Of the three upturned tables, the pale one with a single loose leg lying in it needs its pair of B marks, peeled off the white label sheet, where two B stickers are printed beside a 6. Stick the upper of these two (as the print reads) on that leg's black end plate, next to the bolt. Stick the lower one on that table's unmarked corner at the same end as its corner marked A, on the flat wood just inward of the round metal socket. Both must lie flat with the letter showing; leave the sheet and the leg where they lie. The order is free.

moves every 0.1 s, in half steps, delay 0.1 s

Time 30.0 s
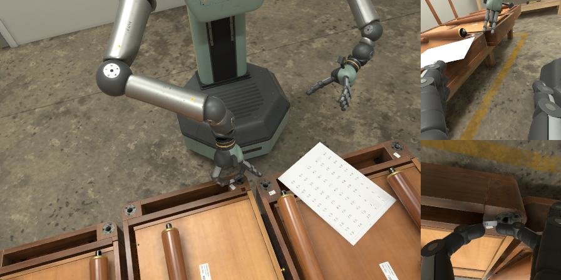C554 R493747385507593464590510543014t500483629i523592638m500514631r477592638e418654419 L582741467432527432438529573126t500576645i523426647m500426647r477426647e609676575

hold
hold
hold
R497488482
R490476463500502498500
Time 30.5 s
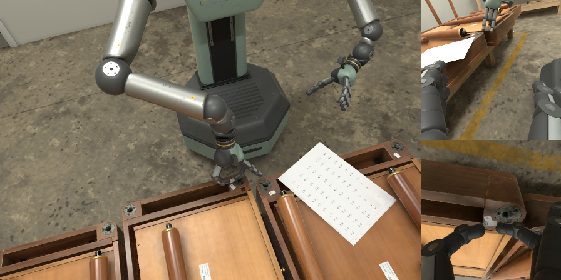C554 R493746385507593464590510543014t500483629i523592638m500514631r477592638e418652419 L582742466432527432438529573126t500576645i523426647m500426647r477426647e609676575

R476468445502506498500
R460464435502506498500
R444464436499506496500
R431470444499506496500
